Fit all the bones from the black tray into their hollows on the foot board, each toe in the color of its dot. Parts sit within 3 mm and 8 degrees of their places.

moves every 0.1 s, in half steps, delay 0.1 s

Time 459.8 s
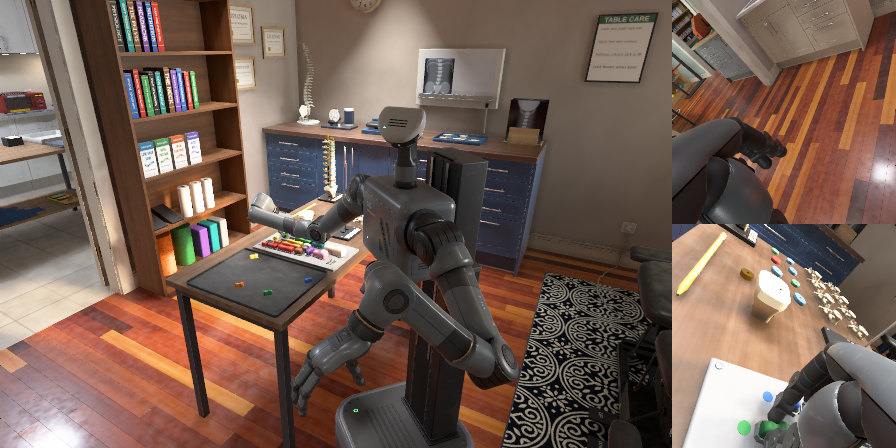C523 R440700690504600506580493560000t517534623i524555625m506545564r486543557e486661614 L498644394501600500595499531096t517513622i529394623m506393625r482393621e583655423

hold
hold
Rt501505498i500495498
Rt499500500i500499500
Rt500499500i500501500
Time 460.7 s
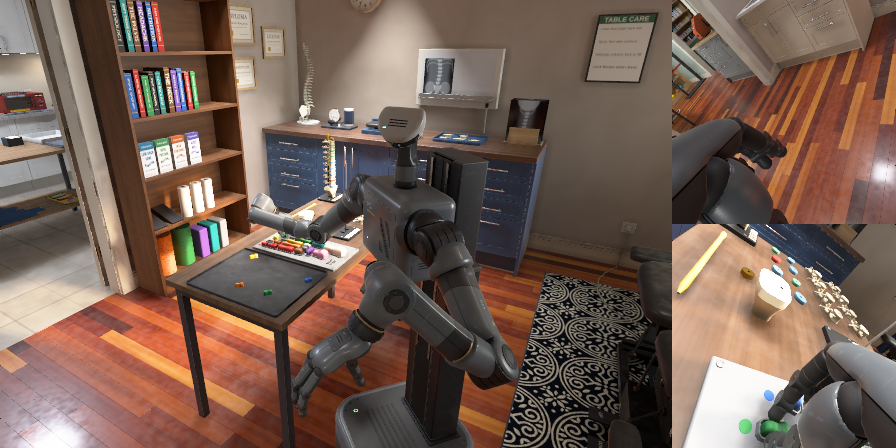C523 R440700690504600506580494560004t517531623i524558625m506545564r486543557e486661614 L498644394501600500595499531096t517513622i529394623m506393625r482393621e583655423

R500482500500498500500t501489500i501511500m500499507r500499505
R499470493500492500500t501494500i501508500m500499507r500499505
R495464482500482500500t500500501m500500506r500499505
R490472466498464499500t499503500m500500504r500499504
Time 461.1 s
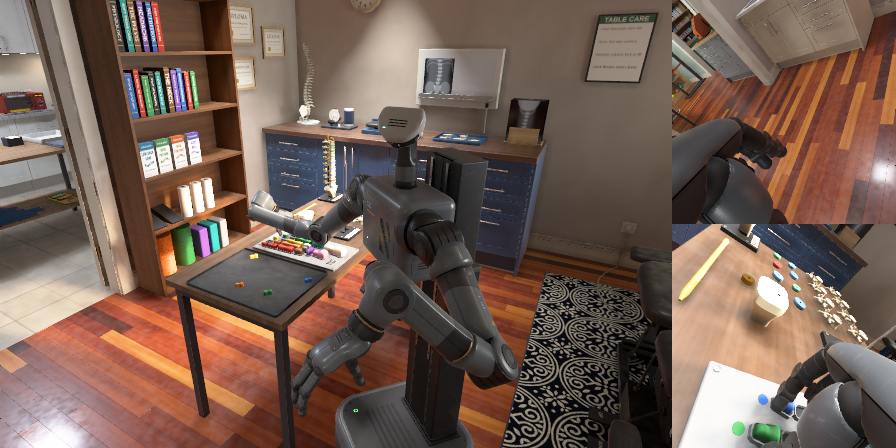C523 R439693687503600506573494568016t517523624i525568625m506544572r487541563e488663613 L498644394501600500595499531096t517513622i529394623m506393625r482393621e583655423

R484482452497448496500m500500503r500499504
R479492438495436496500
R478498431495428497500
R478500427495424497500
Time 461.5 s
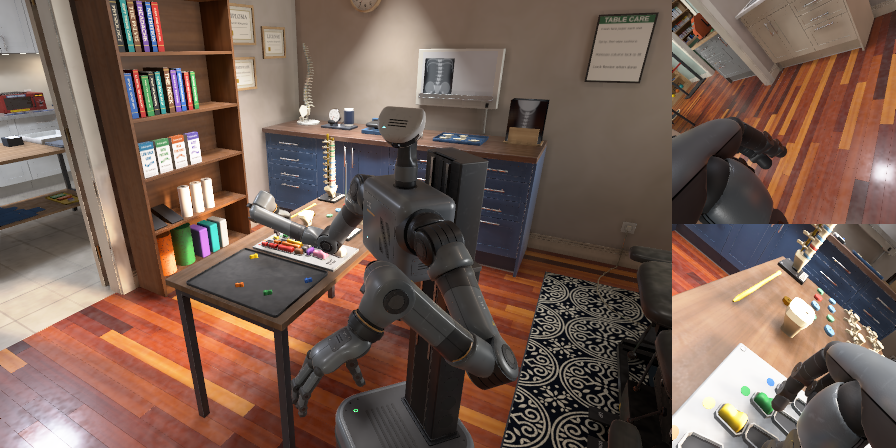C523 R435692675503600504539495592014t516525623i525568625m506544574r487541566e499672607 L498644394501600500595499531096t517513622i529394623m506393625r482393621e583655423

R476500426495422497500e565530485
R476500426494422499500e563522493
R477500429494424499500
R475500428494422499500
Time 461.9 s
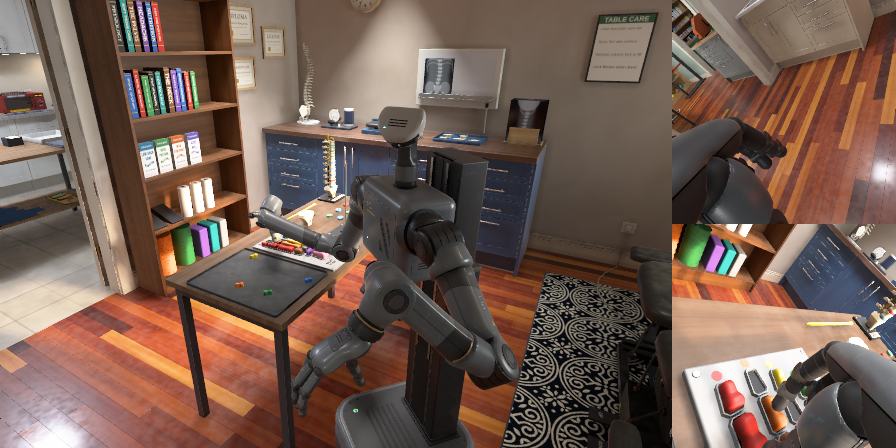C523 R430692659503600503481498598014t516525623i525568625m506544574r487541566e512678605 L498644394501600500595499531096t517513622i529394623m506393625r482393621e583655423

R475500428496422500500
R476500426496424500500
R477500429494424499500
R475502428493422501500e531494522
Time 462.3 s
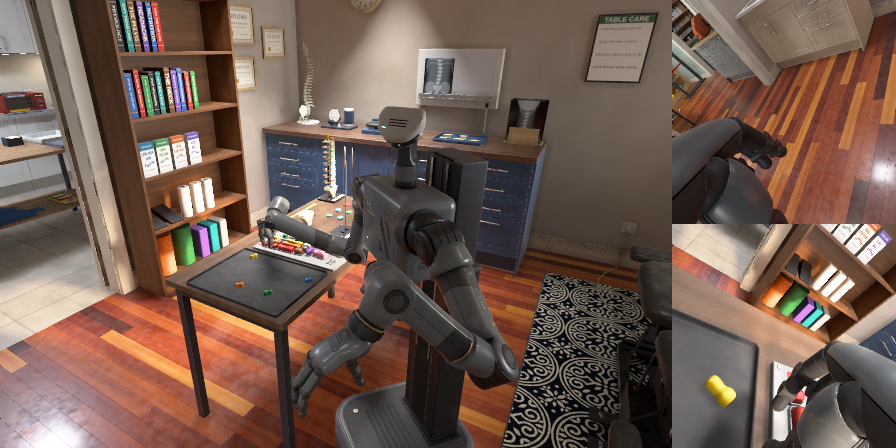C523 R425692643503600501430501572014t516525623i525568625m506544574r487541566e521679605 L498644394501600500595499531096t517513622i529394623m506393625r482393621e583655423

R475500428495422502500
R475500428495422502500
R475500428495422502500
R475500428495422502500
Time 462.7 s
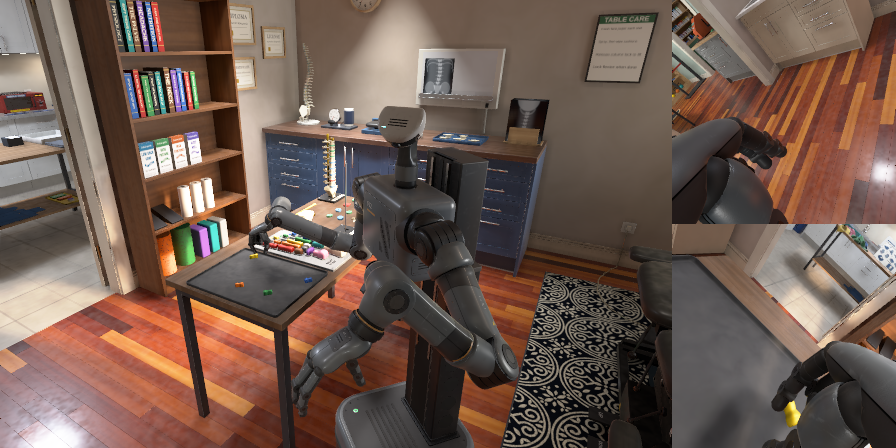C523 R420692626502600499402502521014t516525623i525568625m506544574r487541566e525677611 L498644394501600500595499531096t517513622i529394623m506393625r482393621e583655423

R474500430495422502500
R474500430495424502500
R475500428495424502500
R475500428495422502500
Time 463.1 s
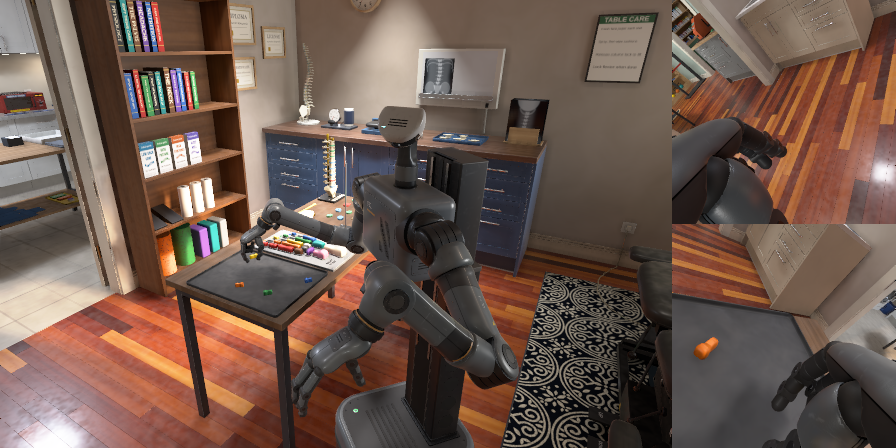C523 R415692610502600498407501464014t516525623i525568625m506544574r487541566e520673618 L498644394501600500595499531096t517513622i529394623m506393625r482393621e583655423

R473498429494422504500e437480514
R474498431494424504500e430480506
R474498430495424502500e424476501
R477502433496428503500
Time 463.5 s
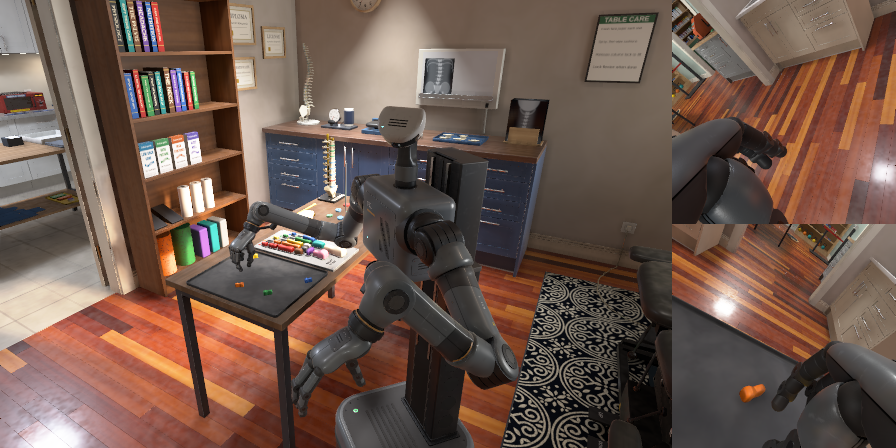C523 R410692594502600495442497418014t516525623i525568625m506544574r487541566e505668620 L498644394501600500595499531096t517513622i529394623m506393625r482393621e583655423

R478506440496436505500
R485516457496454503500
R491522473499470502500
R495516487499486502500
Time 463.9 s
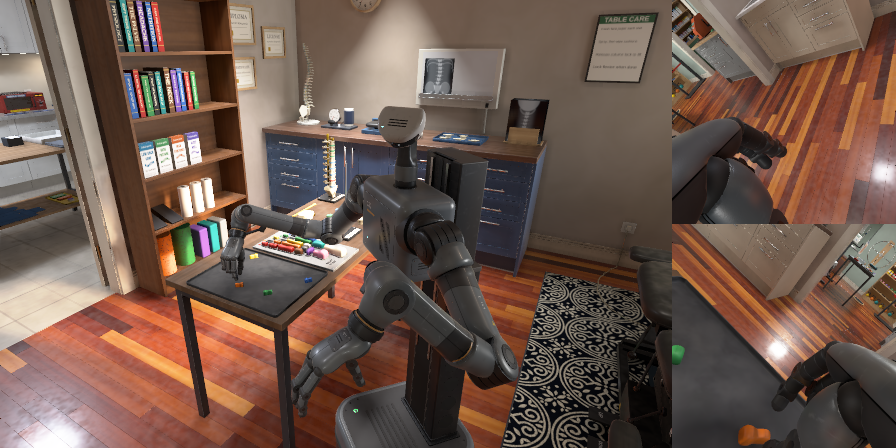C523 R407696584502600494476494403014t516525623i525568625m506544574r487541566e494665617 L498644394501600500595499531096t517513622i529394623m506393625r482393621e583655423

R497504496499496502500
hold
hold
R503514504500500500500t500504500i499495500
R505528504501498498500
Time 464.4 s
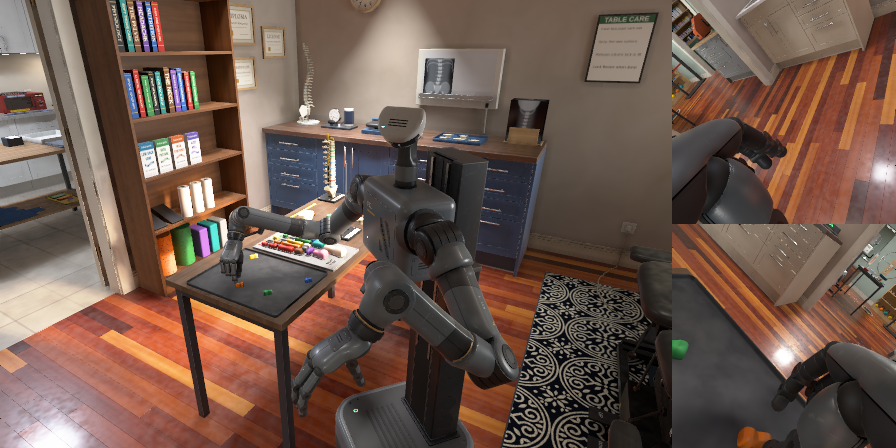C523 R406696584501600493478494403014t516526623i525568625m506544574r487541566e494665617 L498644394501600500595499531096t517513622i529394623m506393625r482393621e583655423

R504530502t500504500i499495500
R502520501t500504500i499495500
R502512501t500504500i499495500
Rt500504500i499495500
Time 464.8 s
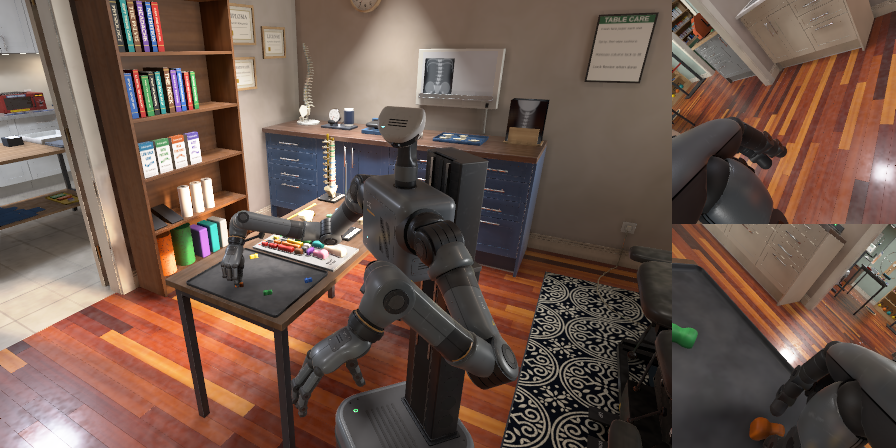C523 R407702584502600494479494402005t517531623i525561625m506544574r487541566e495665617 L498644394501600500595499531096t517513622i529394623m506393625r482393621e583655423

Rt500504500i499494500
Rt500504500i499494500
Rt500501500i500498499
Rt501504499i500496498
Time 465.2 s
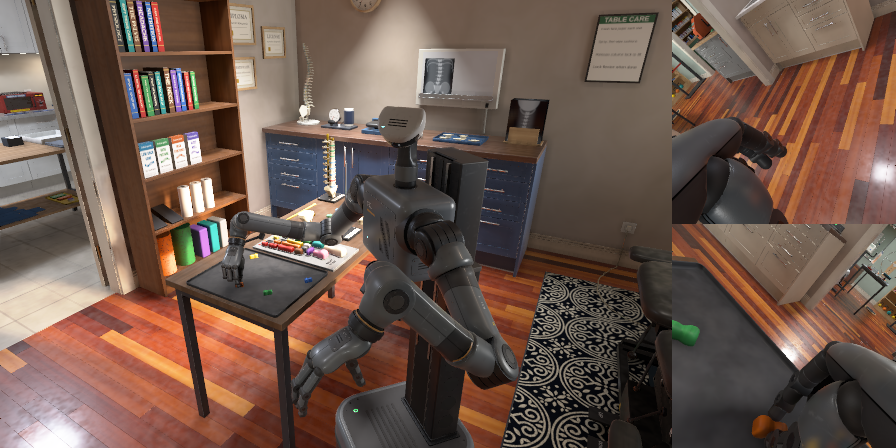C523 R407702584502600494479494402000t516534624i524556626m506544574r487541566e495665617 L498644394501600500595499531096t517513622i529394623m506393625r482393621e583655423

R500502500t501508497i499492496m500500497r500500497
R500500500t502511496i499490496
R500492500m500500497r500500497
R500482504t502510497i499490496m500500497r500500497
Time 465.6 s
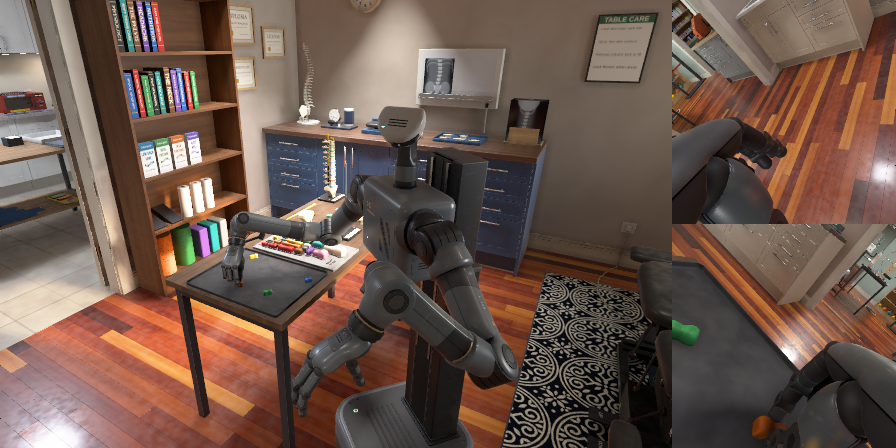C523 R407702584502600494479494402000t516535623i524555625m506544572r487541564e495665617 L498644394501600500595499531096t517513622i529394623m506393625r482393621e583655423

R502470514499504502500m500500497r500500497
R504462529500506500500m500500497r500500497
R509464554500512500500
R512470580500516500500m500500497r500501497
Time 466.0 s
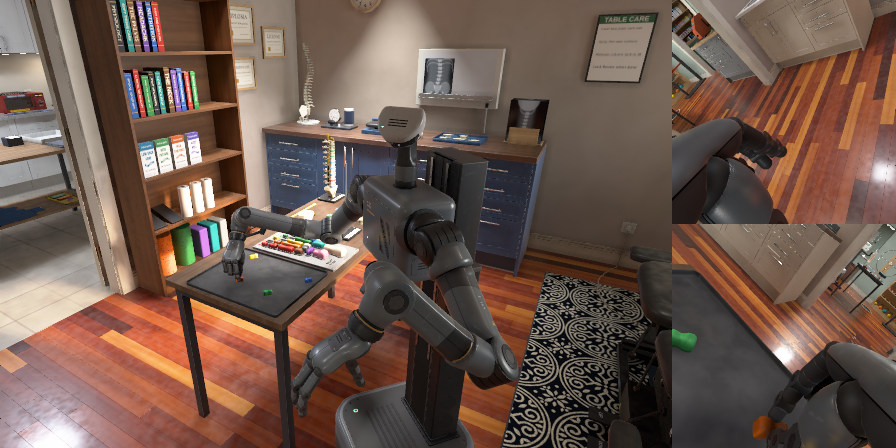C523 R408695589501600494476494403000t516535623i524555625m506544568r487541560e497664620 L498644394501600500595499531096t517513622i529394623m506393625r482393621e583655423

R517482602500520500500
R519490616500524500500
R521496621500526500500m500501498r500501498
R520498623501526498500
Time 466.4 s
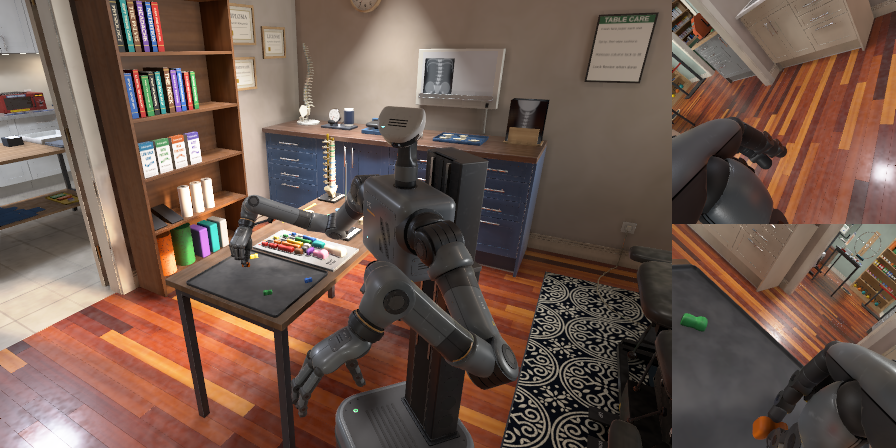C523 R411692612500600494460494408000t516535623i524555625m506544566r487542558e504662627 L498644394501600500595499531096t517513622i529394623m506393625r482393621e583655423

R521500621501526498500
R521500621502526501500
R521500621502526501500
R520500623500526500500
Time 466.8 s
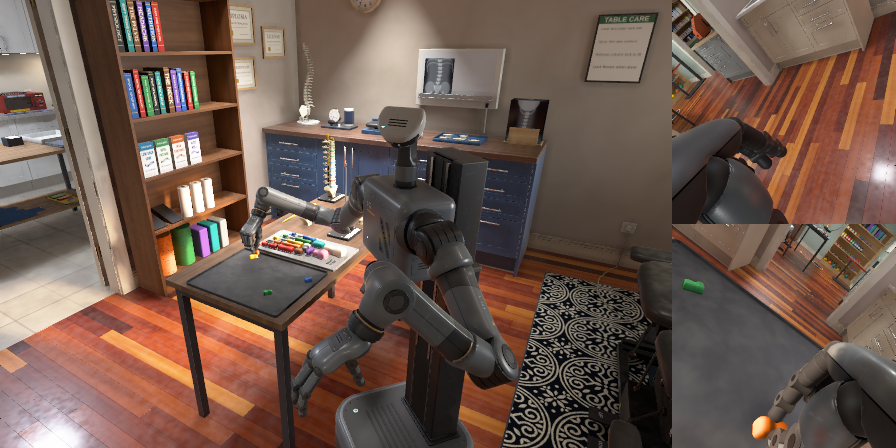C523 R416692638499600494443494418000t516535623i524555625m506545564r486542556e509658633 L498644394501600500595499531096t517513622i529394623m506393625r482393621e583655423

R518502622500526500500
R519502621502526501500
R519504612502524501500
R517510597501520498500
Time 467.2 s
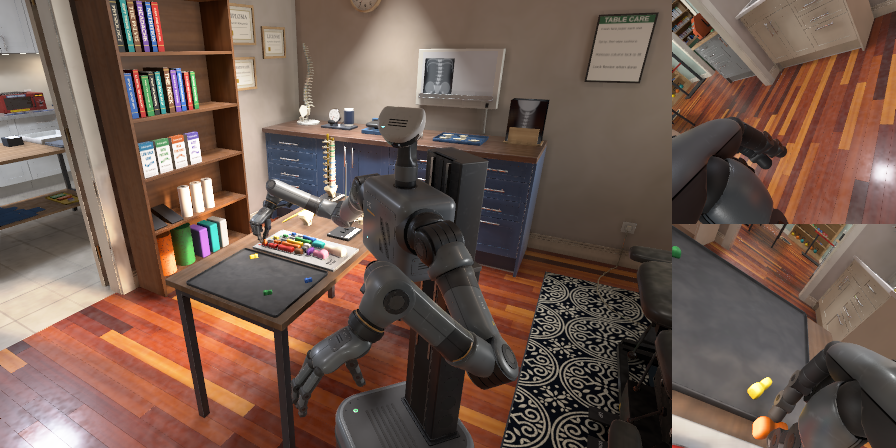C523 R420692664497600494428494431000t516535623i524555625m506545564r486542556e508652638 L498644394501600500595499531096t517513622i529394623m506393625r482393621e583655423

R511520572501516498500
R505526545502510501500
R503520521
hold
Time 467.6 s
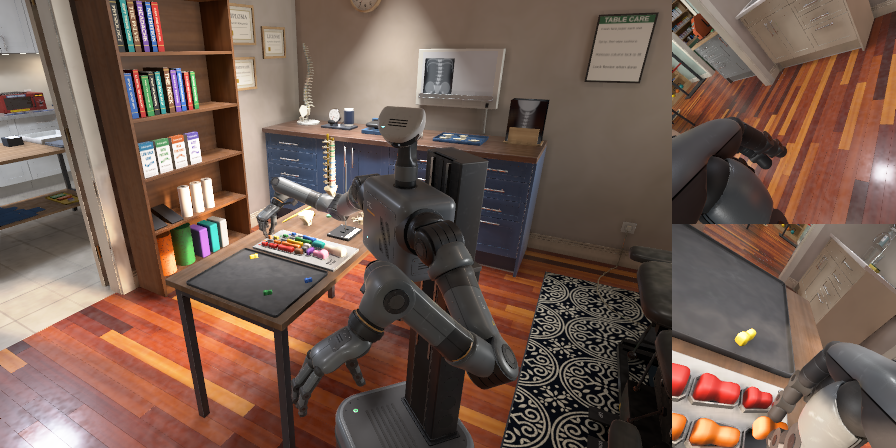C523 R422696678497600494422494438000t516535623i524555625m506545564r486542556e504648639 L498644394501600500595499531096t517513622i529394623m506393625r482393621e583655423

hold
hold
R499506497500504500500
R502514496502506501500
